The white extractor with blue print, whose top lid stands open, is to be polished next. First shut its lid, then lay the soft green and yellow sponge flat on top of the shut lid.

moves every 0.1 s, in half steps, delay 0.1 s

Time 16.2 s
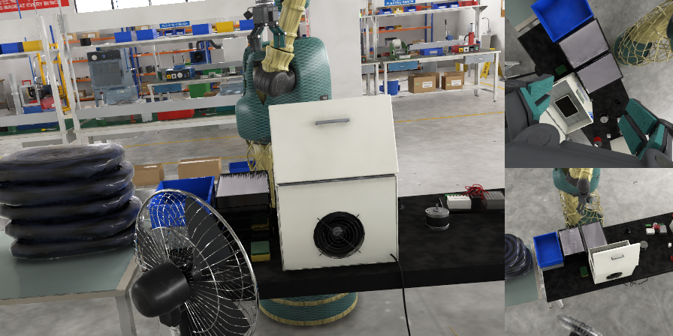C516 R512526705500600501572500570112e563445812

hold
R502500495501506497500
R503502485502514496500
R504506470505522493500
R507508459506528490500
R507510455506534487500
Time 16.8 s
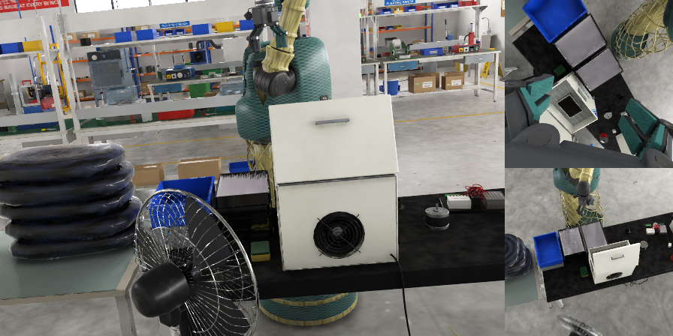C516 R513526700504600503580495560112e563445807

R506508453508536486500e495512434
R507508452507536484500e495514434
R507508452505538485500
R507508452506538487500
R508508454508536486491
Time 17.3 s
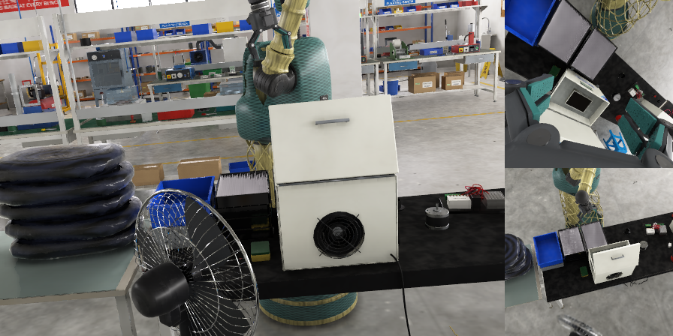C516 R514529687519598506594481528112e561449789

R508510454508536486500
R506510453506538487484e492518449
R506508453506538487500e493520451
R507508452507536484492e489518453
R508508454507536484500
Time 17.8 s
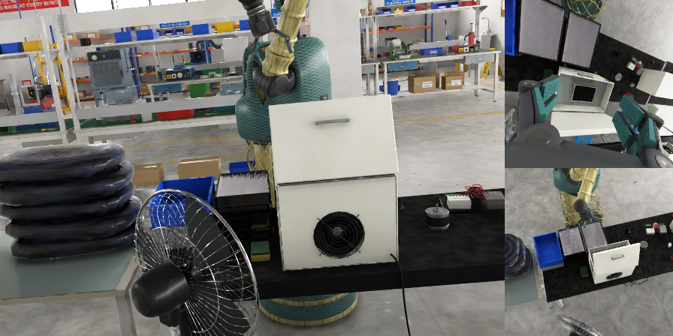C516 R516531673533594505594468492093e558453775

R506510453506538487492
R508510454506538487500
R508508454508538486491
R507508455508536486500e494518465
R506510453506536487490e496520465
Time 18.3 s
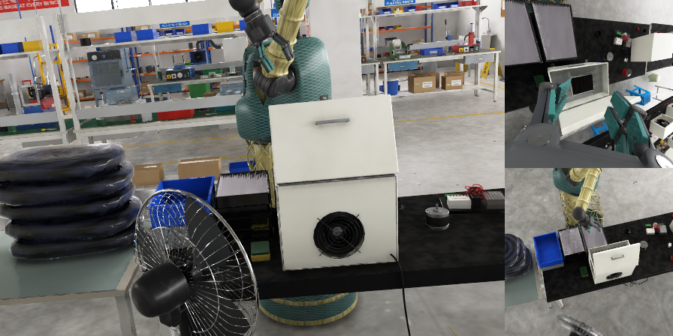C516 R518534660545589498580459457070e555458764

R507510452506538487500e497518470
R507510455508538486490e496516472
R506510458508538486500e495516475
R506510458506538487488e499516478
R508512457506538487500e502516478
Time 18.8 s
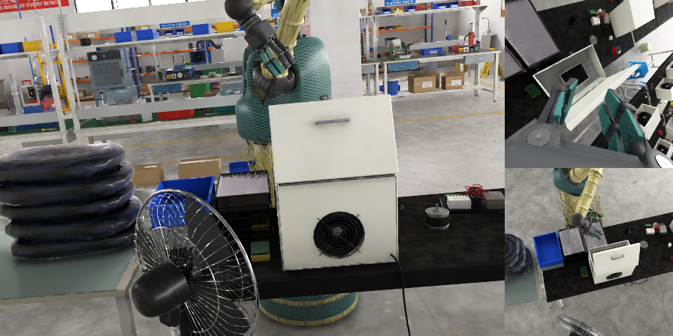C516 R520537647553584488554455429046e554463755

R508510457506538487487e502516478
R506510458509538488500
R505512460507536489485
R506512462506536487500
R506512462506538487486e512516484
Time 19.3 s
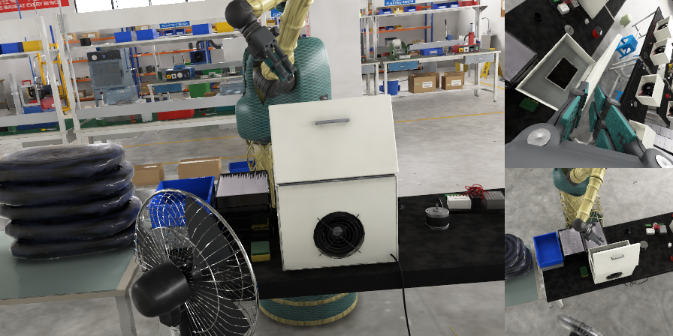C516 R521541635555579475520458412011e555468749

R504512463509538488500e516520484
R505516465509538488500e516518488
R505516468507538489500e517516490
R504514470507538489500e521514493
R505514472507538489500e522514494
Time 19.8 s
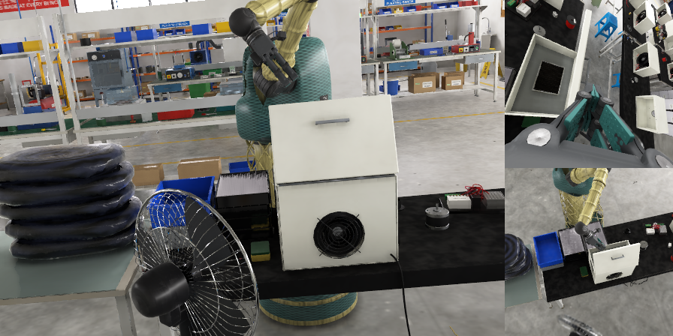C516 R522545625552576462483466408000e558473745

R504516475507538489500e523516496
R505518476507538489500e526518497
R503516477507538489500e529518498
R503518480507538489500
R503520485507538489500
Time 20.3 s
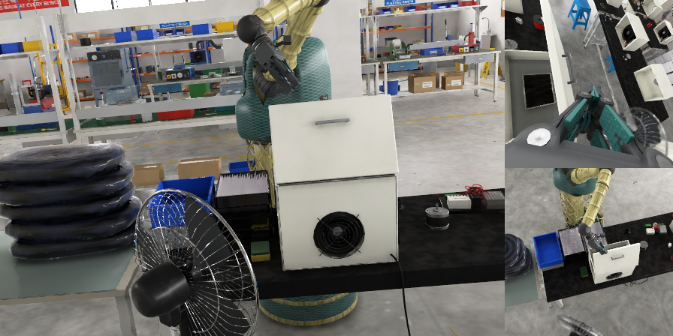C516 R523550618544574450447476418000e564477743

R503518485507538489500
R504518486507538489500e534522499
R504518486509538488500e536526498
R504518486509538488500e533524497
R503518489507538489500
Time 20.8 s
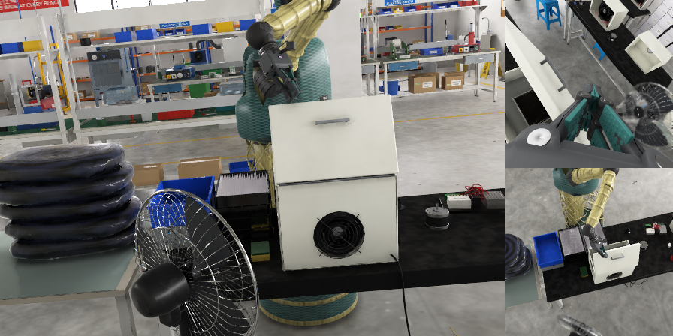C516 R523555613533575442419490442000e572482743

R501518490506536490500
R502514492507528492500
R502510495505520493500
R501506497502514496500
Re512510500
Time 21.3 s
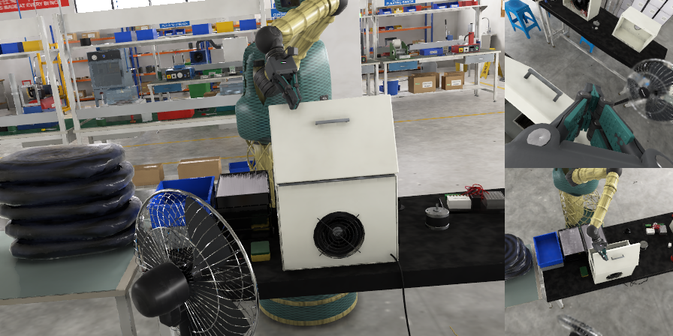C516 R524560611523576439406500465000e578487743

hold
hold
hold
hold
R501504518
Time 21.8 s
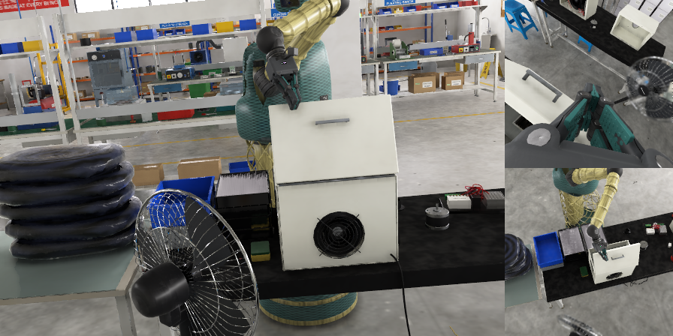C516 R524560611522576439406500466000e579488743

R502508536
R502510547
R499514551503500501500e517492522
R499522556e522494522
R500530560e521494525
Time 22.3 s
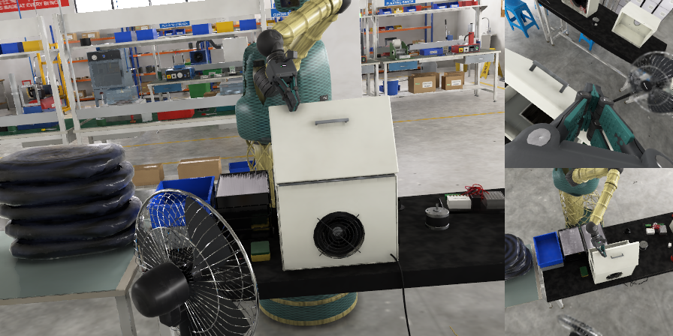C516 R524563621522576439406500466000e582485747

R499540567503500501500e519494526
R498548573e521496525
R499558574503500501500e521500520
R501568571504498502500e521506513
R500576564e518512504
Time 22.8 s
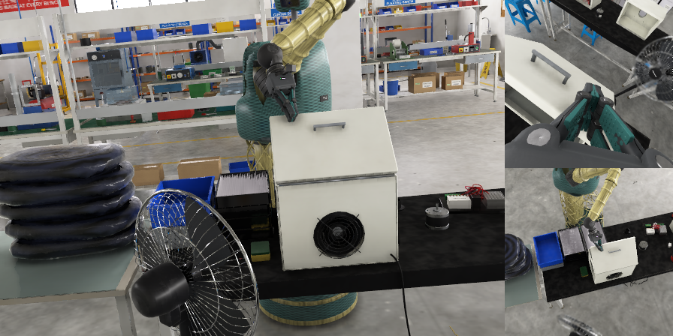C516 R524576640521577440406500467000e588484755

R500580557503500501500e516518496
R502586547e515528487
R501586538503500501500e513534479
R501578527e508534474
R500564516e505530476
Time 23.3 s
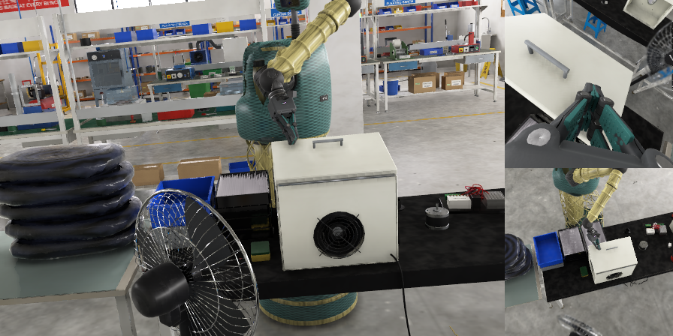C516 R524598654521579442406500466000e593490753

R500546512e504522482
R499528507e502516487
R500518504
R500514504
R501508502
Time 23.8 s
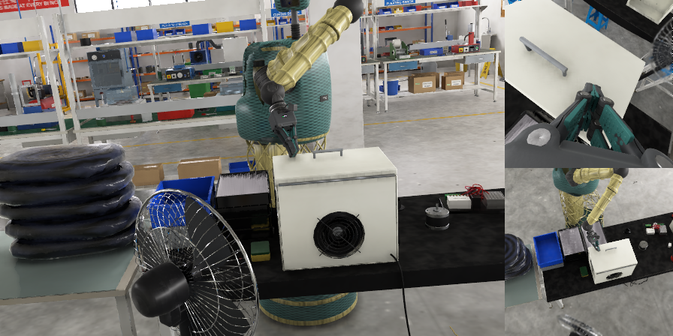C516 R524608656521579442406500466000e594496748

R501506502
R501506502
R501506502
R500506500
R500506500
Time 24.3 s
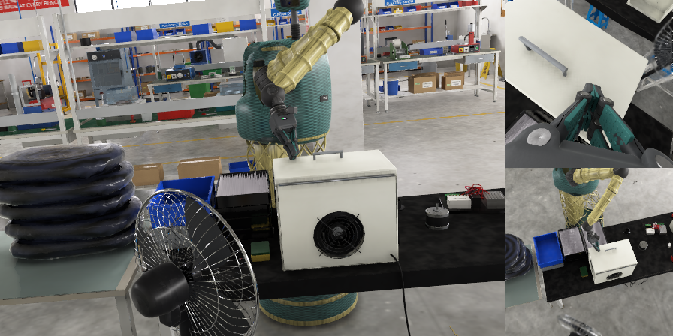C516 R524610656521579442406500466000e594497747

R501508502
R501510502
hold
hold
R484494500503498501500e489498493
R464478497502494499518e471486485
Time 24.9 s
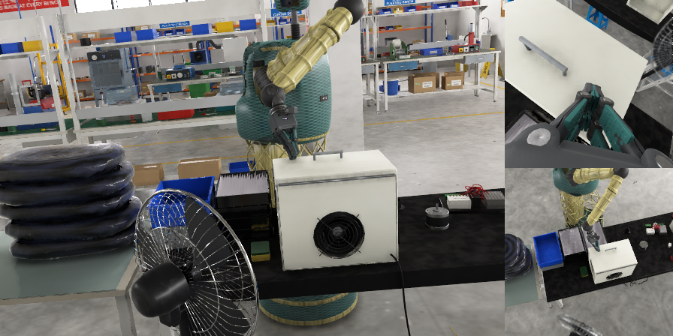C516 R524610656521578442406500466000e594497747

R437464494499486498500e441474469
R414460494499480498540e416472453
R399476493499472498540e393482437
R395498489499468498540e379496424
R400526486497464499540e376516419
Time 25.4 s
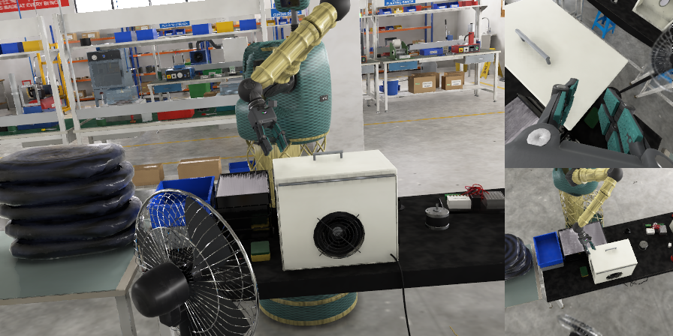C516 R505603655530578446412501452055e576492737

R411546486497462499540e379532421
R427562489497462499522e387548426
R441572490497462499500e400558433
R455580489497462499500e413566439
R462584489498462501500e422570448
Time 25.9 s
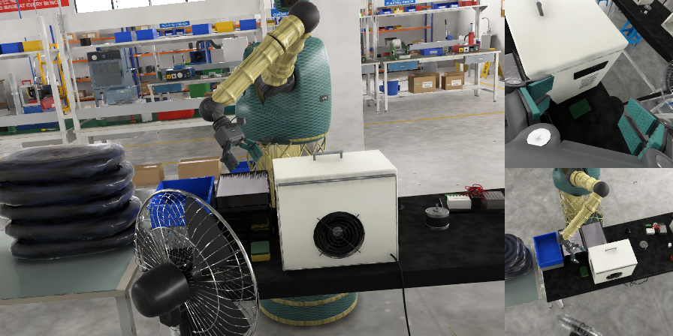C516 R483616651549577459435501424112e545502716

R471586489498464501500e430574454
R476590491500464500500e440578458
R483594491498464501500e446584462
R489600493498462501500e453588467
R494606494499464503500e460594470
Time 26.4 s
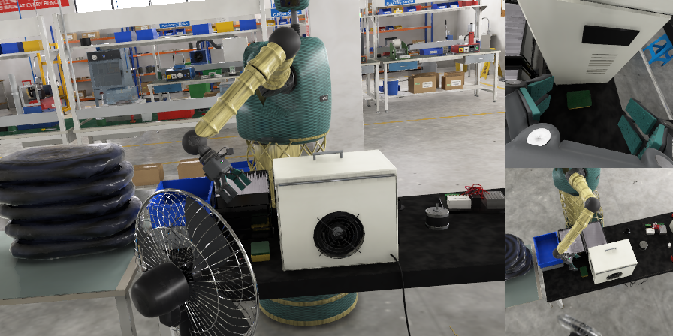C516 R475641648561576478466500406112e526523703

R499606494501466502500e467596475
R505602493501472502500e471586482
R510592494499478503500e483578487
R513568499499484503500e491558492
R516544505498490501500e497542495
